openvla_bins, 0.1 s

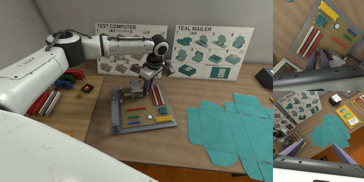R 320 5 178, 14 28 95, 71 64 -29, 128. L 54 -1 625, -11 65 76, -64 53 -55, 19. Base. Camera 529, 0 -64 -77

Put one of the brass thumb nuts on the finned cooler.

128 128 128 128 128 128 255 128 128 128 124 156 160 26 128 128 128
